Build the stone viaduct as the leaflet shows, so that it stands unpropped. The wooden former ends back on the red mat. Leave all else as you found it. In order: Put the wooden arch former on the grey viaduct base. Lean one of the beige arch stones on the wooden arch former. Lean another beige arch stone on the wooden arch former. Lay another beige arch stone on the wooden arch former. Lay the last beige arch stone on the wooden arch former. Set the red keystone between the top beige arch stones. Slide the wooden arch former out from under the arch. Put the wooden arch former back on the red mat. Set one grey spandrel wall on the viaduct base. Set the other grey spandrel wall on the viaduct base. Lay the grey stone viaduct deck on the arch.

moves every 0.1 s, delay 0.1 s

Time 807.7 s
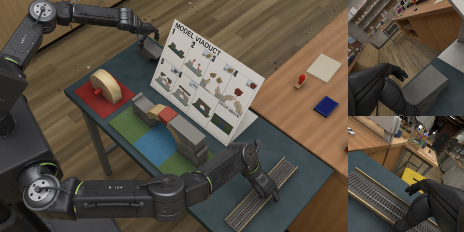C556 R572786371512598513572500431080t512493604i520586605m505586605r491534555l482532550e493720335 L467780533500600500429500430063t513499604i520423605m506422605r491466555l482467550e380716497

L499515499t500499500i500501500m500502500
hold
hold
hold
hold
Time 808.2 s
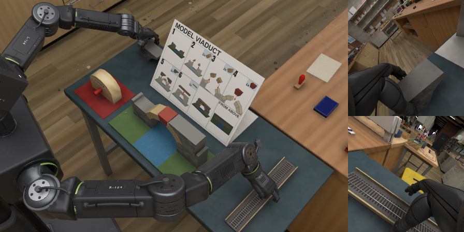C556 R572786371512598513572500431080t512493604i520586605m505586605r491534555l482532550e493720335 L467785533500600500429500430061t512498604i520424605m506424605r491466555l482467550e381717497

Lt500495500i500505500m500505500
hold
Lt500495500i500505500m500505500
Lt500496500i500505500m500505500
Lt500496500i500505500m500505500
Lt500496500i500505500m500505500
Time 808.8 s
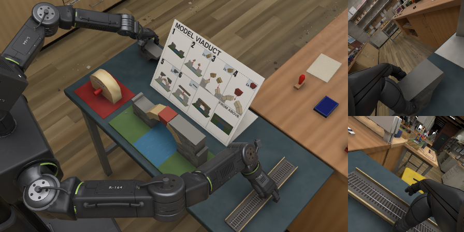C556 R572786371512599513572500431080t512493604i520586605m505586605r491534555l482532550e493720335 L467785533500600500429500430048t513492604i520431605m505431605r491466555l482467550e381717497

Li500502500m500502500
Lt501488499i499505500m500505499r500500498l501500498
Lt501479497i499509499m500509497
Lt501478496i499510498m499510497r500500498
L498496500t501478496i499512498m499512497r500500498l500500498
L498489499r500500498
L498482499500499499500r500500498l500500498
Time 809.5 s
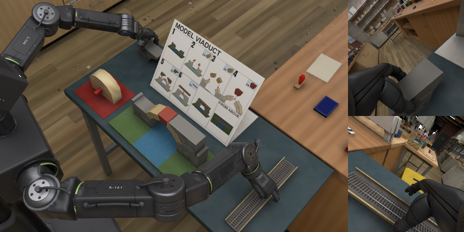C556 R572786372512599513572500431080t512493604i520586605m505586605r491534555l482532550e493720335 L467785533500600500429500430045t512490604i520433605m505433605r491466552l482467547e381717497

L498476498t502478496r500500498l500500498
L498476499
L499483499r500500498l500499498
hold
hold
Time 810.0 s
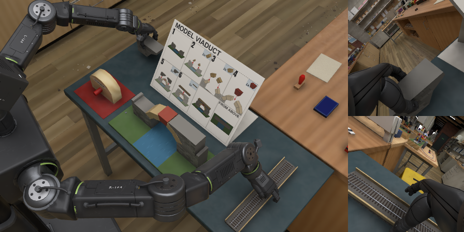C556 R572786371512598513572500431080t512493604i520586605m505586605r491534555l482532550e493720335 L467778533500600500429501429045t513490605i520433605m505433605r492466549l482466544e379715497

Lt501477496r500499498l500499499
hold
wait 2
L499497498
L498497498r500499499
hold
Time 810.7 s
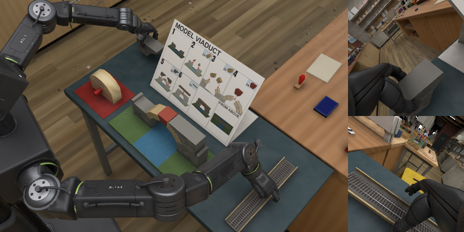C556 R572786372512599513572500431080t512493604i520586605m505586605r491534555l482532550e493720335 L467777533500600500429500429045t513490605i520433605m505433605r492465547l481465543e379714497

hold
hold
L493490492e496492500
L486482485e487488502
L478474474e477483503
L472470465500500501500e470483503
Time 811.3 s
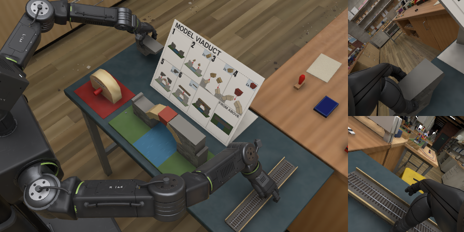C556 R572787372511599513572500431080t512493604i520586605m505586605r491534555l482532550e493720335 L465774530501600500430501429045t513490605i520433605m505433605r492464547l481465543e374711498

L474468455e472482501
L479469448e478483499
L487472442t500477496m500511498r500499500e489484497
L493475439e500484495
L499478437e510483493
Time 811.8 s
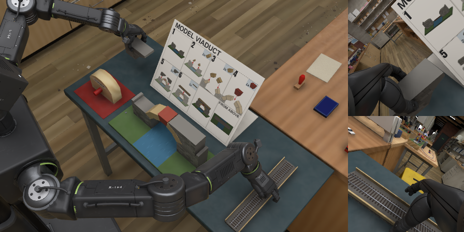C556 R572786372512599513572500431080t512493604i520586605m505586605r491534555l482532550e493721335 L457763510500600501430501429045t512490605i520433605m505433605r492464547l481465543e365704497

L504481437e519482491
L509483436e527481489
L511485436500500501500e533481486
L514487436e539482483
L516489436e542477477
